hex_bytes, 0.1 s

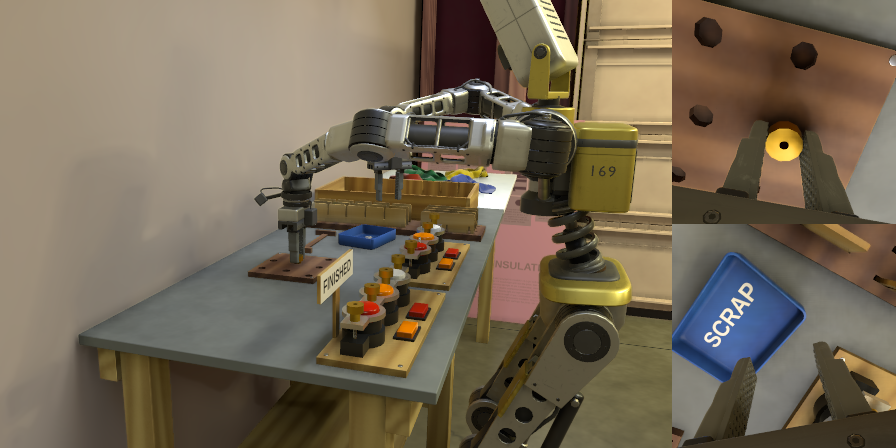R 144 290 1621, 0 100 0, 93 0 36, 46. L -88 387 1365, 0 100 0, 32 0 95, 26. Base. Camera 417, 0 22 97, 100 0 0

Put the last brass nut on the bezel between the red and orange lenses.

8008008008008008009477F48047B3800800800CCC800800800
